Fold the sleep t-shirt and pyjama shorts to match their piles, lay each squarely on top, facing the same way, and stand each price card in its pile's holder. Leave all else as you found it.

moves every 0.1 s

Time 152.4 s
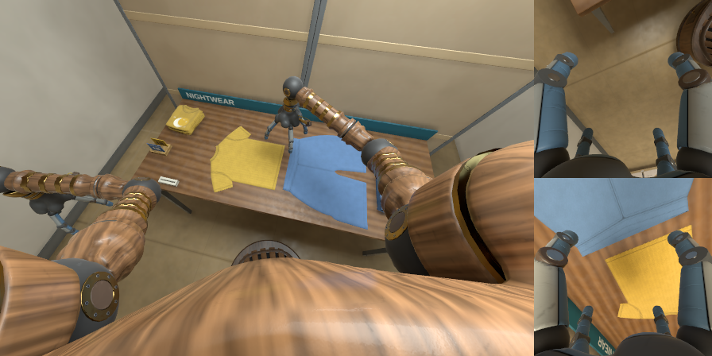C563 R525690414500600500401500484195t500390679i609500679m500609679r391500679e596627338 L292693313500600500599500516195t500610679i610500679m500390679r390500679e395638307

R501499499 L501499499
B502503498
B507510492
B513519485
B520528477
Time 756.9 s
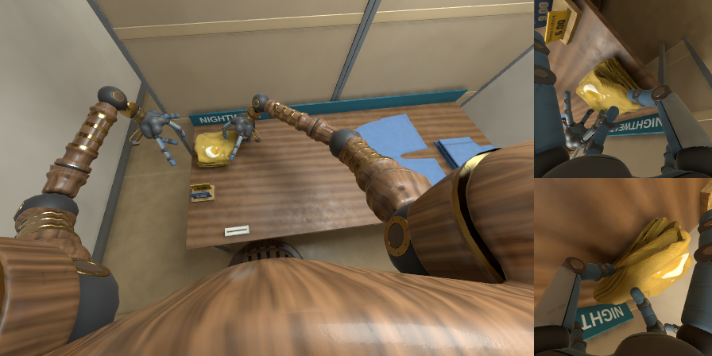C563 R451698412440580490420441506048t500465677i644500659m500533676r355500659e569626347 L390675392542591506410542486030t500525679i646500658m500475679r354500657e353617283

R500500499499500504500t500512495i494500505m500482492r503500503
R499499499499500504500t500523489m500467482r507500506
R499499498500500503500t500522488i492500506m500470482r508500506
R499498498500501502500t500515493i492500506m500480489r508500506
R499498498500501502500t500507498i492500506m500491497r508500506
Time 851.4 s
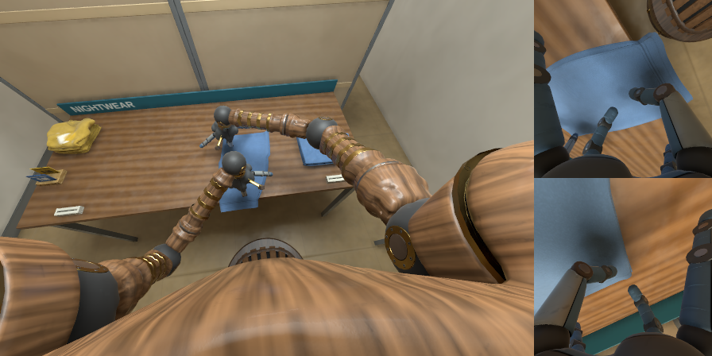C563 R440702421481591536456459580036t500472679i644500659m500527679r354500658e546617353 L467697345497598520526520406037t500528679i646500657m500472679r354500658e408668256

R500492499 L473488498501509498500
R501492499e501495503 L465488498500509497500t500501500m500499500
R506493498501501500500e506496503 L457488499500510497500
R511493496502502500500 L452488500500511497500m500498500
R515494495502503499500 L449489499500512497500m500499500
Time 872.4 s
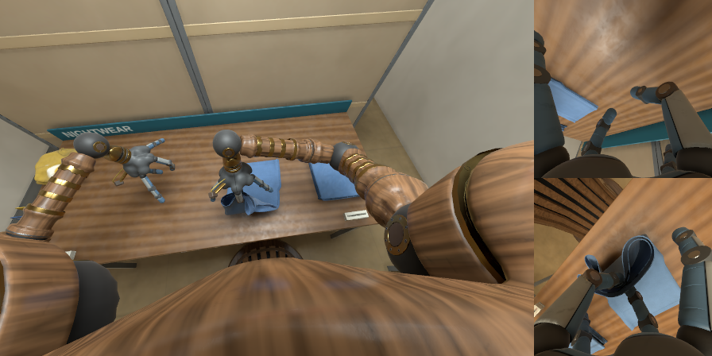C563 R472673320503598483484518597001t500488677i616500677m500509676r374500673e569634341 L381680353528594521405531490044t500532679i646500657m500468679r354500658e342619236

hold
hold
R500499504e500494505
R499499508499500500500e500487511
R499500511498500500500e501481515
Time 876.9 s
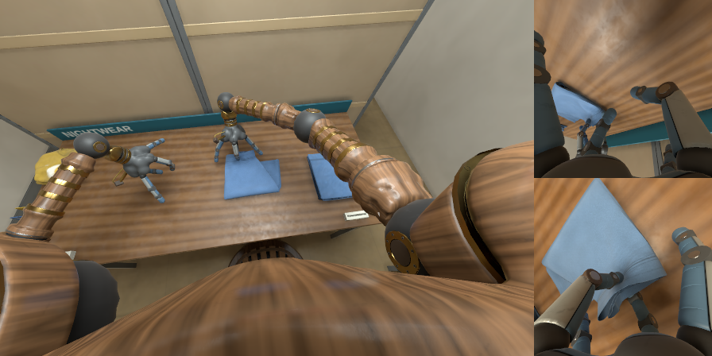C563 R460702386508590457485544588001t500488678i616500677m500509676r374500673e535611355 L381680353528594521405531490044t500532679i646500657m500468679r354500658e342619235

R500509506
R500508504499500500500
R501507503
R501505502
R501504502
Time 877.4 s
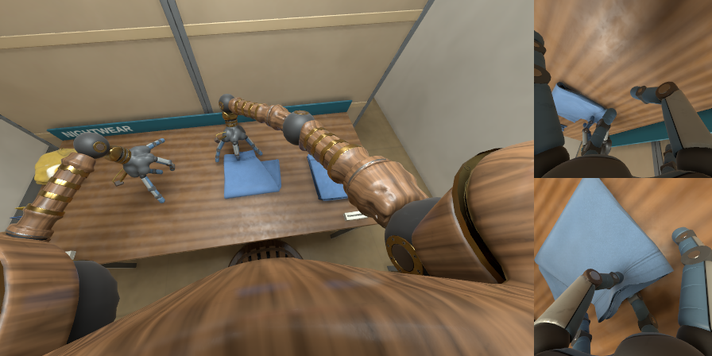C563 R460707389508589454485546587001t500488678i616500677m500509676r374500673e526610352 L381680353528594521405531490044t500532679i646500657m500468679r354500658e342619235

R501503501500500500500
hold
hold
hold
hold
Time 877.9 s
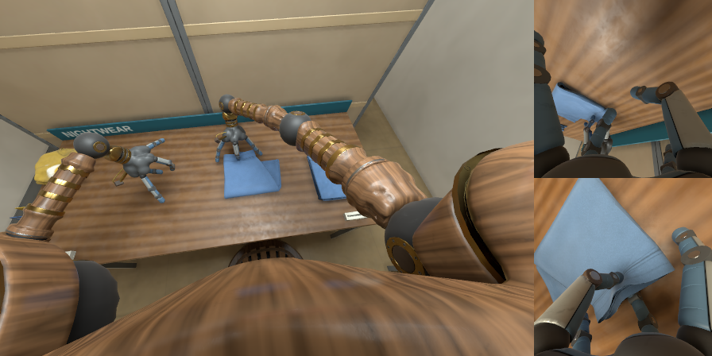C563 R459708390508589454485547587001t500488678i616500677m500509676r374500673e524610352 L381680353528594521405531490044t500532679i646500657m500468679r354500658e342619235

hold
R502498498
hold
R502498499
hold
hold
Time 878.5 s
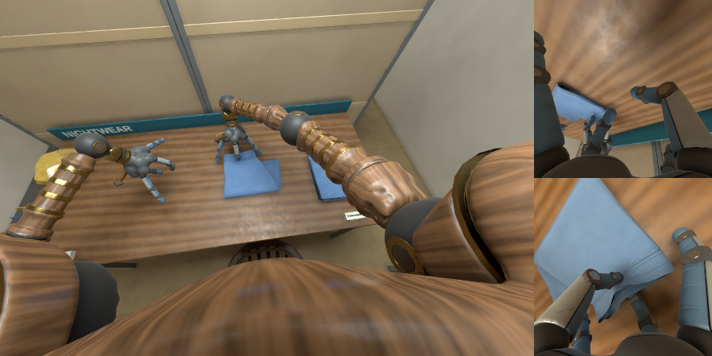C563 R460708390508589454485547587001t500488678i616500677m500509676r374500673e524610352 L381680353528594521405531490044t500532679i646500657m500468679r354500658e342619235

hold
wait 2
R501497500505500501500t500523484i499500501m500469477
R501496501510500502500t500519487m500474482r497500498
R502496501510500502500t500516490i505500498m500479486r495500496
R501498501507500502500t500506496i519500490m500493496r490500493e512498505
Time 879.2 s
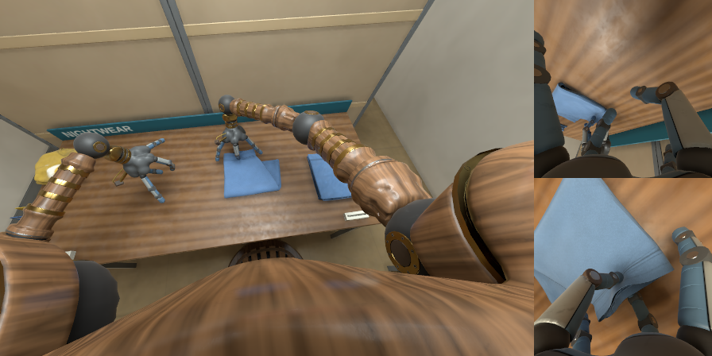C563 R459707391506594465484535592002t500488678i618500676m500509676r373500672e535612354 L381679353528594521405531490044t500532679i646500657m500468679r354500658e342619235

R500499502504500501500t500495500i523500486m500507502r483500487
R500499502503500501500t500496501i521500486m500507503r484500488
R500499502503500501500t500490501i515500489m500513503r490500492
R501499502503500500500t500495501i510500492m500508502
R501499501503500500500t500493501m500512501r495500495
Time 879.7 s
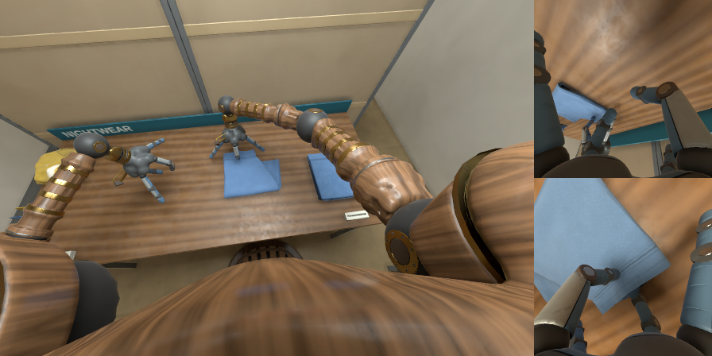C563 R459707393505596471484529594023t500479679i645500659m500522679r358500661e538611355 L381680353528594521405531490044t500532679i646500657m500468679r354500658e342619235

R501499501502500501500t500499500i502500498m500503500r496500496
R501499502502500501500t500494500m500505500
R501499502t500498499m500499499
R501500502502500500500t500494500m500505499
R500499502t500499500m500501500
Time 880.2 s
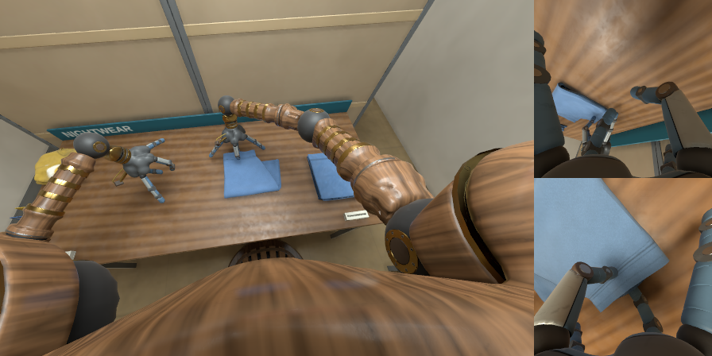C563 R459708394505597475484526595035t500473679i646500657m500527679r354500657e539611355 L381680353528594521405531490044t500532679i646500657m500468679r354500658e342619235

R501499502501500501500t500494500m500506500
R501499502501500501500t500498500m500502500
R501499502t500493500m500507500
R500499502501500500500t500498500m500502500
R500499502502500500500t500495500m500505500
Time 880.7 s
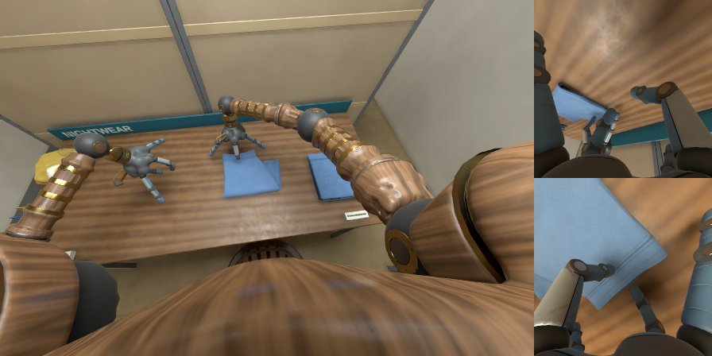C563 R458708396504597476483524596046t500467679i646500657m500533679r354500657e538611355 L381680353528594521405531490044t500532679i646500657m500468679r354500658e342619235

R501499502
Rm500503500
hold
R501496499
R501492499
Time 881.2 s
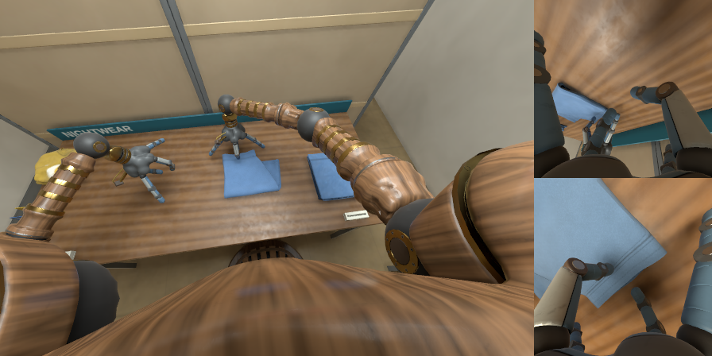C563 R458707397504597477483523596052t500464679i646500657m500536679r354500657e539610356 L381680353528594521405531490044t500532679i646500657m500468679r354500658e342619235

R501486499
R502482499
R505481495502500501500
R508483489505499501500
R511485486507498501500e530498503
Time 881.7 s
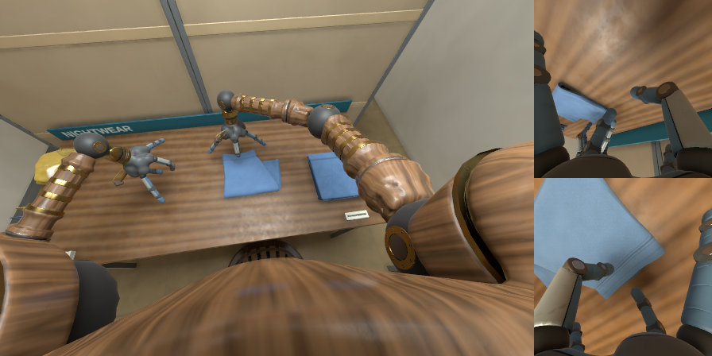C563 R460698394503598483482518597052t500464679i646500657m500536679r354500657e547609357 L381680353528594521405531490044t500532679i646500657m500468679r354500658e342619235

R511485486507499502500e526497504
R511485486506499502500
R511486486506498501500
R507491490504499501500
R503496496
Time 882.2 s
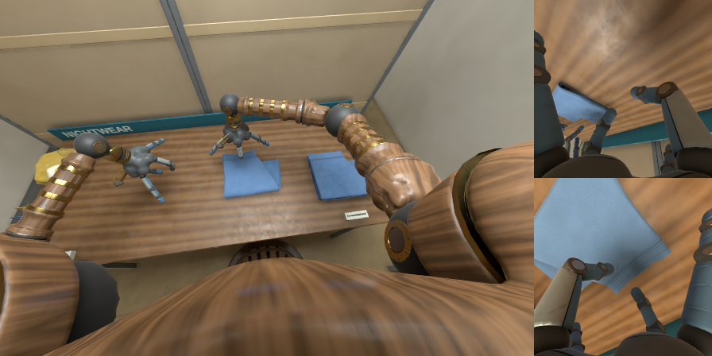C563 R464692389501600494480506598052t500464679i646500657m500536679r354500657e562608358 L381680353528594521405531490044t500532679i646500657m500468679r354500658e342619235

hold
hold
hold
hold
R504499498 L502499497500498500500
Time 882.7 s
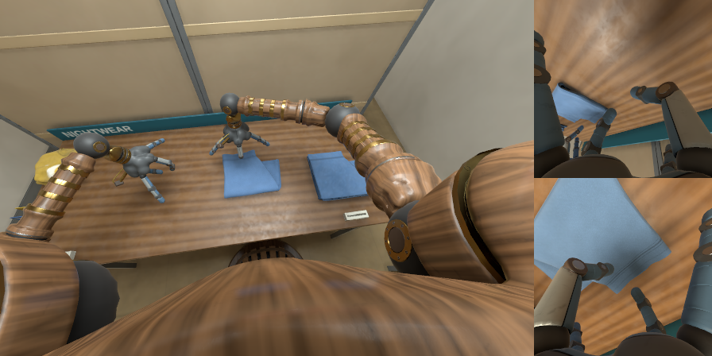C563 R465692389501600493480507598052t500464679i646500657m500536679r354500657e562608358 L381680353528594521405531489044t500532679i646500657m500468679r354500658e342619235

R507499498500499500500 L503499496499496500500
R508499497501499500500 L504499495499495500500
R508499497 L505499495499495500500
R509499497 L505499494498495500500
R510498497500499500500 L504499494498494500500
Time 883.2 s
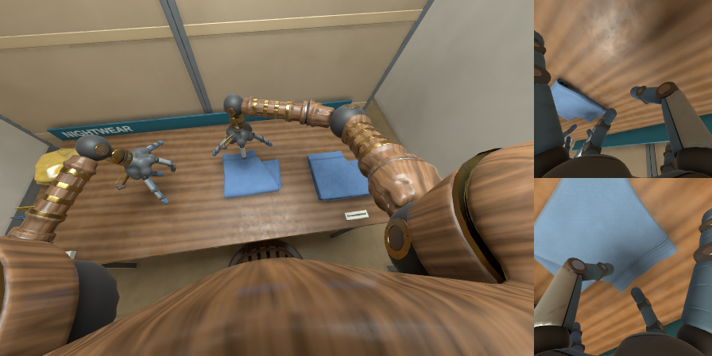C563 R469692388501600494479506598052t500464679i646500657m500536679r354500657e566609358 L383680351526594522407531479044t500532679i646500657m500468679r354500658e343620234

R510499496501499500500 L505499494498494500500
R511499496501499500500 L506499494498493500500t500501500m500499500
R512498496501499500500 L506499494498492499500
R512498495e510498500 L507499493498492499500
R514499494501499500500e512498499 L508500492498491500500
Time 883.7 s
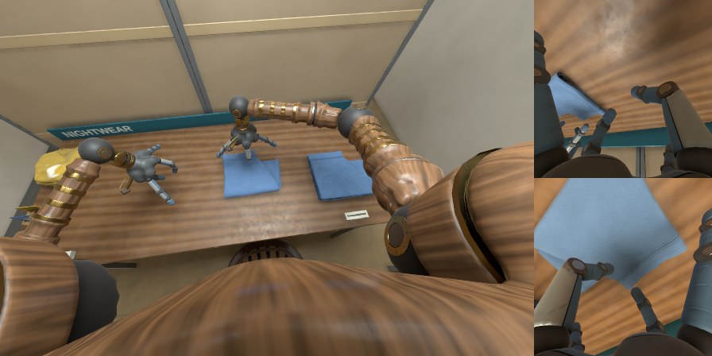C563 R475691386501600496477504597052t500464679i646500657m500536679r354500657e572609357 L385680348524595522412531464046t500533679i646500657m500467679r354500658e345623231

R515499494e513500498 L508500492498490500500
R515498493501499500500 L509500492497489500500
R515498492501498500500 L511500491497489500500m500499500
R516499492501498500500 L512500491497488499500
R517499491501499500500 L513501490496486499500
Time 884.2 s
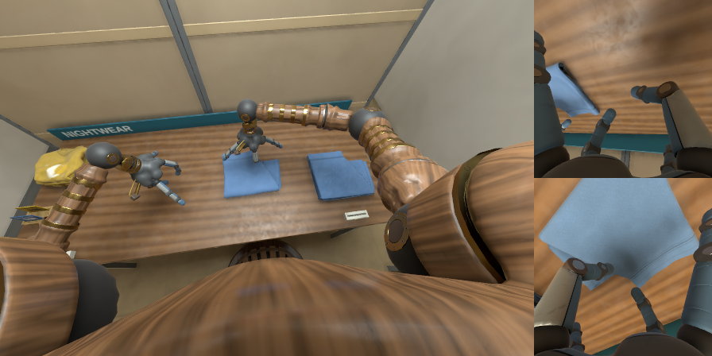C563 R483691382501600499474501597052t500464679i646500657m500536679r354500657e581609355 L390680343520596522423529444047t500533679i646500657m500467679r354500658e348627229

R517499490501499501500 L514501490496486499500
R517499489502498501500 L514501490496486500500t500501500
R517499488502498500500 L515502490496485500500
R517499487501498500500e516498495 L517502490496484499500
R517500486501498500500e516497495 L517502489495483499500
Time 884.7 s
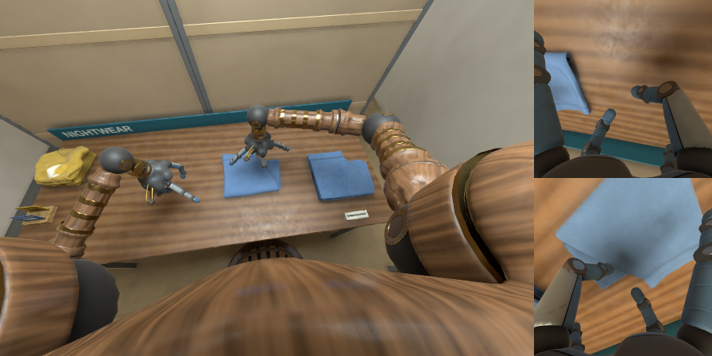C563 R491691376500600502471498596052t500464679i646500657m500536679r354500657e592610351 L398682338515597520444525421048t500534679i646500657m500466679r354500658e353634227

R516499486502498500500 L518502489495483499500t500501500m500499500
R516499485502498500500 L518503490495483500500e506508507
R515499484502498500500t500499500m500501500 L518503490495483500500m500498500e495496509
R514500483501498500500 L519503489497482500500e487487509
R513499483501498500500 L520503489499482500500t500501500e493493506
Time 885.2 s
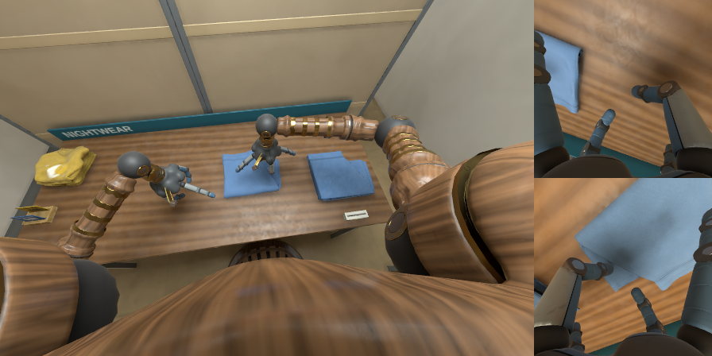C563 R499691368499600506467494594054t500463679i646500657m500537679r354500657e601610347 L407684332509598517474519405050t500535679i646500657m500465679r354500658e354635230

R512499482502498500500 L521504488499482501500e499500506
R511500480502499501500 L522504489499483501500t500501500m500499500e500501510
R511502478502499501500 L523505490499483501500e500500513
R510503477502498501500 L524505491499483501500e502502516
R508504476 L524506492499484501500e508509516
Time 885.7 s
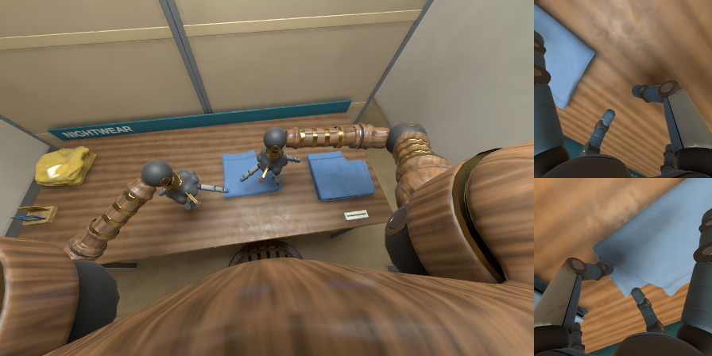C563 R504692357497599510465490593054t500463679i646500657m500537679r354500657e609612342 L419687327501599517507517402052t500536679i646500657m500464679r354500658e354635234

R507504476501499501500 L523507494499485501500t500501500m500499500e510513516
R506504478502499501500 L522507496499485501500e514515516
R506505480502499501500 L522507497499486501500e520519514
R504506483501499501500 L521507500500487501500e523521513
R503506487501499501500 L520507501500488501500
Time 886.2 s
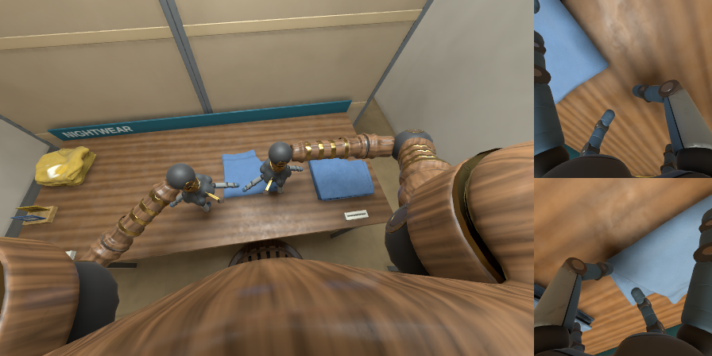C563 R507695346495599513463486592054t500463679i646500657m500537679r354500657e614615337 L431691326495599515534516407054t500537679i646500657m500463679r354500658e363644242

R503506490501499501500 L521507503500493500500
R502505493501499500500 L522507506500497500500
R501505496501499500500 L523508508
R500506498 L524509509
R500507499 L523508509
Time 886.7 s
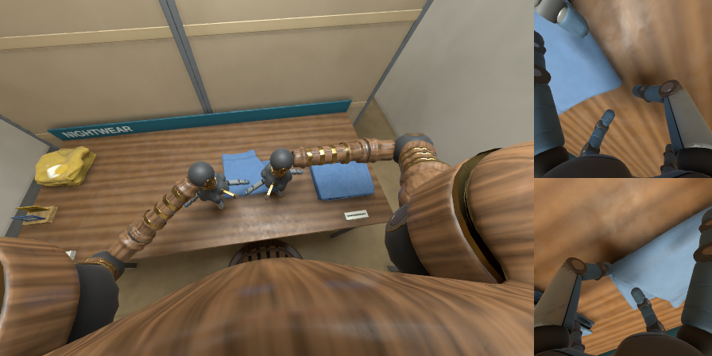C563 R507698344494599514462484591054t500463679i646500657m500537679r354500657e615616335 L443696330494599514538516409054t500537679i646500657m500463679r354500658e373652250

R500507499 L521508508
R500507499 L517508507
R500507499 L514508505
R501507499 L511509504
R501507499 L510510503
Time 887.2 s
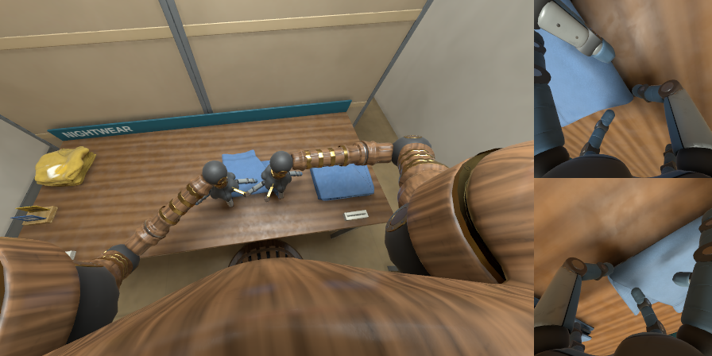C563 R507703344494599514462485591054t500463679i646500657m500537679r354500657e614618334 L451701334494599515538516409054t500537679i646500657m500463679r354500658e381656255

R500506499 L508510503
R500505499 L507510502
R500503499 L504506500
hold
hold
hold
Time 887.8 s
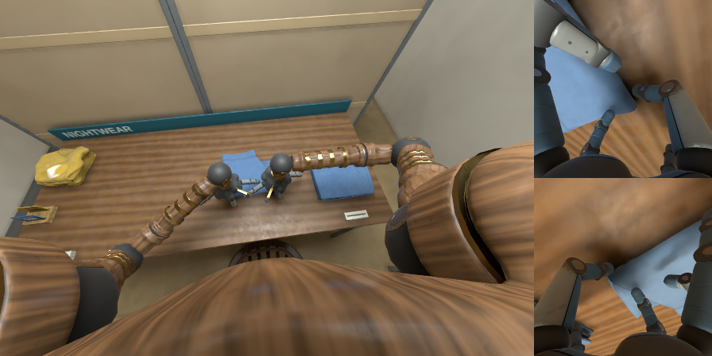C563 R507705344494599514462484591054t500463679i646500657m500537679r354500657e614619333 L454705335494599515538516409054t500537679i646500657m500463679r354500658e383657256

hold
hold
R499500500 L499500500
R498500500
L499500499
hold
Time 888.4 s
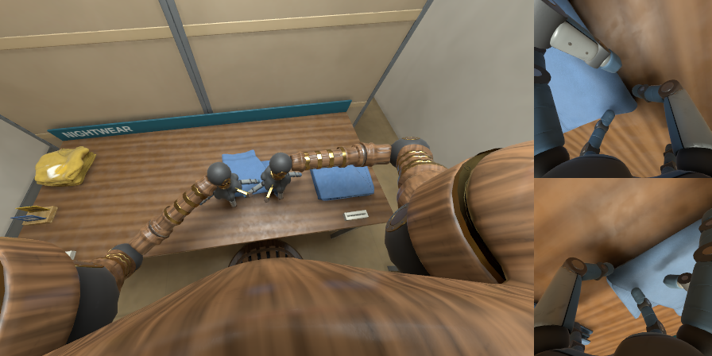C563 R507705344494599514462485591054t500463679i646500657m500537679r354500657e614619334 L453705335494599515538516409054t500537679i646500657m500463679r354500658e382657256

hold
R500501499 L500501499
R500504499 L500504499
R500507499 L500507499
R500509499 L499509499
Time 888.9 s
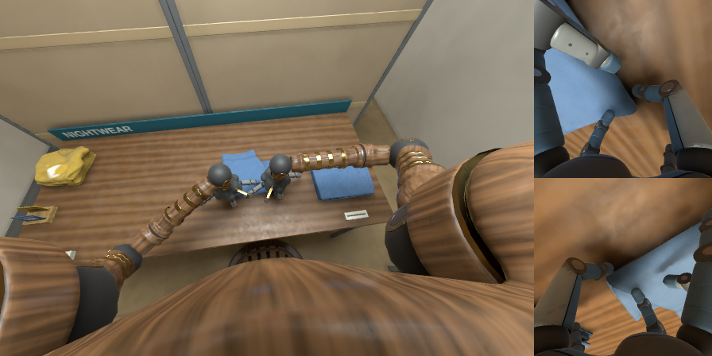C563 R507707344494599514462485591054t500463679i646500657m500537679r354500657e613620333 L453707335494599515538516409054t500537679i646500657m500463679r354500658e382657256

R500510499e498502500 L499510500
R500510499e498501501 L500510500
R500508500 L500508499499500500500
R500505500 L500505499
Lt500501500
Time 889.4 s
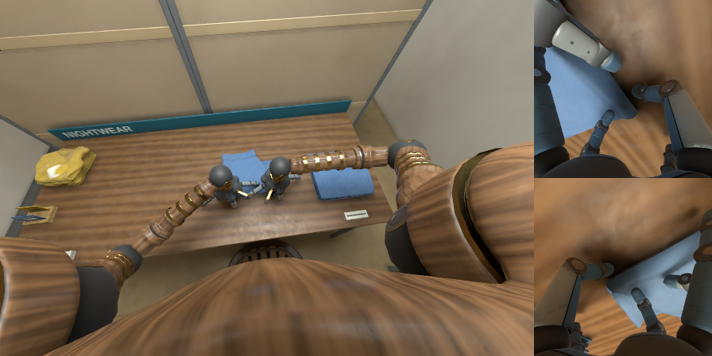C563 R507711344494599514462485591053t500464678i646500657m500537679r354500657e613621333 L453711335494599514538515409053t500535678i646500657m500463679r354500658e382657256

Rt500498501 Lt500502500
Rm500501500
Lt500503501m500500499
Rt500500501m500498500 Lt500500501m500502499
R499502501t500503499i498500502m500492497r502500502 L499502500502500500500t500497499i498500502m500508497r501500501
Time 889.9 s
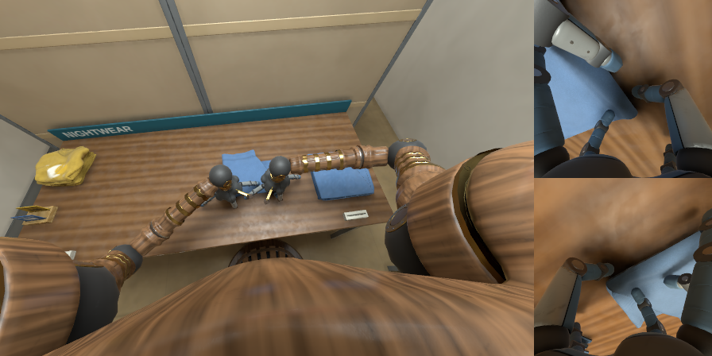C563 R507711344494599513462485591052t500464678i646500657m500536679r354500657e613621333 L453711336494599514538515409052t500535678i646500657m500463678r354500658e382657256

R499502502502500501500t500511496i493500506m500482493r506500505 L499502501t500490496i495500505m500518493r507500506
R499502502t500519491i493500506m500471485r508500506 L499502502502500501500t500483492i492500506m500528486
R499500501502500501500t500519491i492500506m500472485r508500506 L499500502t500482491i492500506m500528485r508500506
R500499501502500501500t500518490i492500506m500474484r508500506 L499499500502500500500t500484492i492500506m500524486r508500506
R500499501502500501500t500512494i492500506m500484491r508500505 L499499500502500500500t500488494i492500506m500517491r508500506
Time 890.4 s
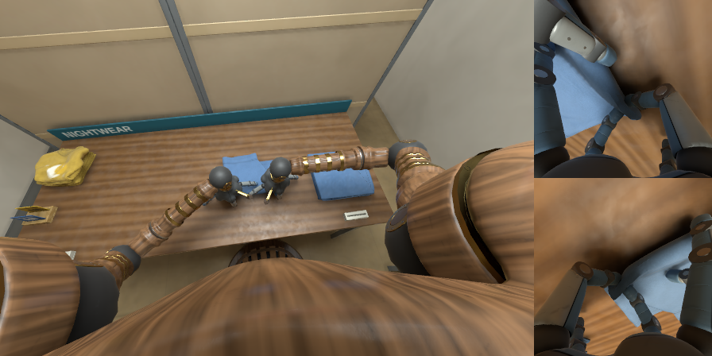C563 R506712345493598516462482591006t500484670i636500666m500509666r365500666e613621332 L453712336494598517538518409005t500517670i636500665m500492666r365500666e381657255

R499499501502500501500t500511495i492500505m500487493r508500505 L499499500502500500500t500490496i492500505r508500505
R499500501501500501500t500512494i492500505m500485492r508500505 L499500501502500500500t500488494i492500505m500514492r508500505
R500500501501500501500t500513495i492500505m500486495r508500505 L499500501502500501500t500486495i492500505m500514495r508500505
R500500501502500501500t500513495i493500504m500489497 L499500501502500501500t500487495i493500504m500511497r507500504
R500500501502500501500t500510496i501500499m499496500r498500499 L499500501502500500500t500491496i501500500m500504500r499500499
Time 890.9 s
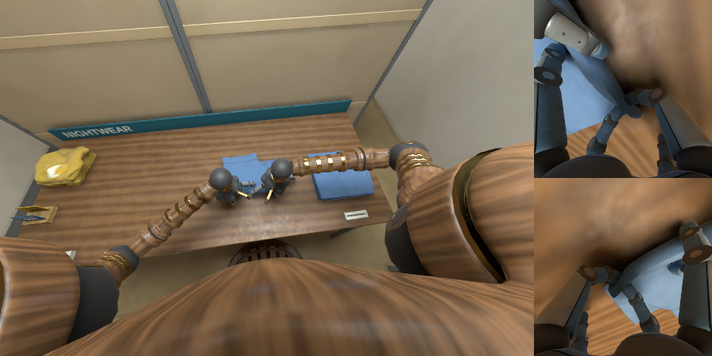C563 R506712347491598519462479590005t500483675i624500673m501508670r376500672e614622332 L452712338493598520538521410004t500517675i625500672m500493669r376500673e380656255

R499500501502500502500t500501501i513500491m499506505r487500492 L499500501502500500500t500499501i513500491m500493505r486500491
R499500501503500502500t500496503i516500489m500514509r484500489 L499500501503500501500t500505503i516500489m500485509r479500485
R499500501i515500489r486500490 L499500501503501501500t500504503i516500488m500486509r484500488
R499499501502500501500t500497502i510500492m500511507r490500492 L499500501503501501500t500504503i511500492m500488508r491500492
R499500501503500502500i507500495m500508504 L499500501t500502502m500494503
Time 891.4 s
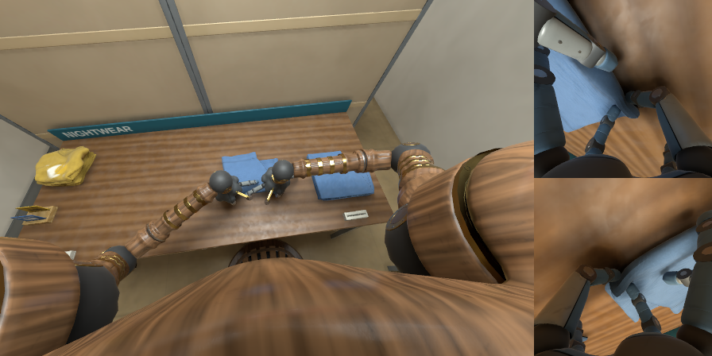C563 R505711348488597523463474589021t500480678i643500660m500521679r357500660e615622331 L452711339492596525537526411021t500519678i646500658m500479679r356500659e379655254

Rt500498501i504500497m499506503r496500497 L499501501502500500500t500498500i499500501m500504498r500500501
R500501500 Lt500494498i494500505m500510495r506500505
Lt500496499i492500507m500507497r508500506
Rt500497502m500501501 Lt500499500i494500505m500502499r508500506
Rm500500501 Lt500501501m500499501r508500506
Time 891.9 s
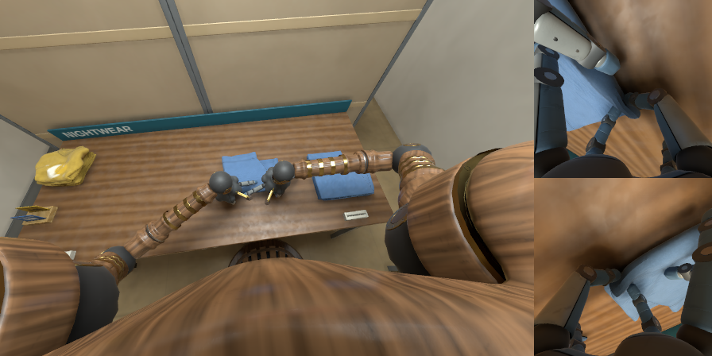C563 R505711348487596524463473589024t500480678i646500658m500524681r354500658e616622330 L452712339492596526537527411012t500516677i637500666m500484676r363500664e378655254

Rt500499502m500496499 Lt500499500i500500499m500501500r505500504
R500501500502500500500t500502499i499500501m500489495r501500501 L499500499501500501500t500497498i499500500m500506497r506500504
R499501501503500501500t500512494i494500505m500476487r505500505 L499500500502500501500t500492496i499500501m500513493r508500505
R499502501503499502500t500521487i493500506m500466477r507500506 L499500501503500501500t500485491i500501500m500522486r508500505
R499500501503499502500t500523485i492500506m500467475r508500506 L499500501504500501500t500480487i501500500m500528480r508500505
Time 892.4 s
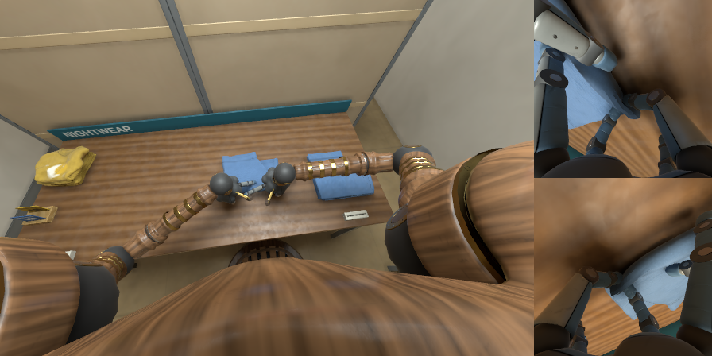C563 R505712349485595527463469588004t500486675i640500662m500510674r360500663e617623329 L452712340491595530536531412005t500513676i632500669m500488675r374500672e378655254

R500499501504500502500i492500506r509500507 L499500500504500501500t500479486i499500501m500530477r509500505
R500500501504500502500i492500506r506500505 L499500500504500501500t500479486i498500501m500530477
R500501500505500502500i492500505r503500502 L499500501505500502500i497500502r506500503
R500500500505500502500i492500505r502500501 L499500501506500502500i497500502m500531476r504500502
R499500500503500502500i492500505 Lt500480486i496500502r503500501
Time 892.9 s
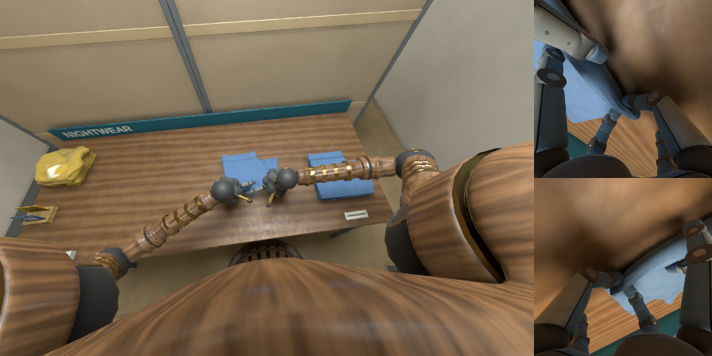C563 R505711350482592535464461585003t500487675i628500670m499510674r370500671e619624326 L451712341488592538535540415004t500511675i629500671m500488675r383500676e376654253

Ri492500505r504500502 Li497500501
Ri491500505r505500503 Li498500501
Rr505500503 Li495500502
Rr505500503 Li494500503
Ri496500501
